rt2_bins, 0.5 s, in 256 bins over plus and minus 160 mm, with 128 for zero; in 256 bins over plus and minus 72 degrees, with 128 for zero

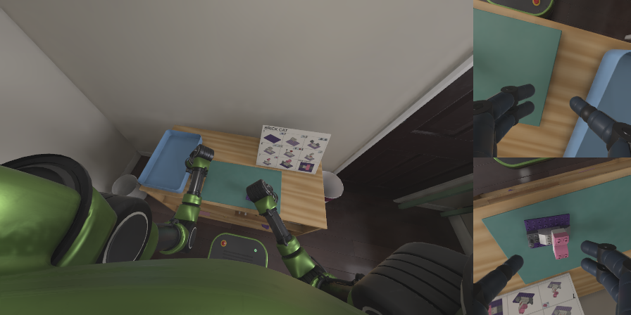R 375 -68 194, 27 14 -95, 13 98 18, 69, tips 0 -44 145, 12 42 146, -12 42 146. L 450 309 177, 1 0 -100, -14 99 0, 42, tips 0 30 145, 12 -29 146, -12 -28 146. Base. Camera 100 14 1016, 51 10 -85, 19 -98 0

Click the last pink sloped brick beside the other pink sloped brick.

1 128 128 128 128 128 128 114 128 128 128 128 128 128 128 128 128 128 128 128 128 128 128 170 128 128 128 128 128 128 128 128 128 128 128 128
